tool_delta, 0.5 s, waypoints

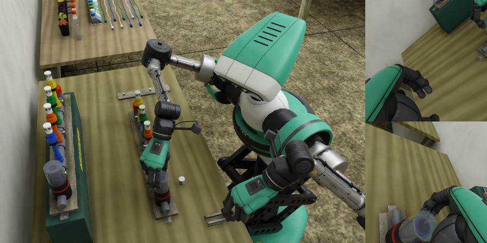R -77 873 707, -1 100 -3, -37 -3 -93, 40, tips 14 16 124, 23 72 125, 6 71 125, -9 40 59, -21 40 54. L 144 758 505, 0 100 0, 97 0 23, 35, tips 15 -22 124, 24 -72 125, 6 -72 125, -10 -40 66, -22 -39 59. Base. Camera 1001, 0 67 75, 100 1 0

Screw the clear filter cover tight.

R500501499500497617485t503530493i499486496m500487495r500501497l500501498 L500500500500500500501t500501500i500499500m500501500r500500499l500500500 B500500500
